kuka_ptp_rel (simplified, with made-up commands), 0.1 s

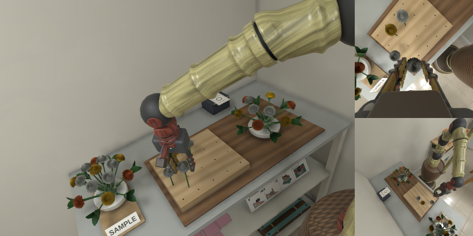R joints -61 3 25 93 -14 59 96, 344 442 200, 19 -9 -98, -47 -88 -1, 43. Torso joints 118. Base. Camera -161 455 761, 81 -5 -59, -21 -96 -20

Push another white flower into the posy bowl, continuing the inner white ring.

PTP_REL {A1 1.87, A2 -2.36, A3 0.13, A4 2.03, A5 -0.37, A6 -0.56, A7 -1.15}
GRIP(34.4)
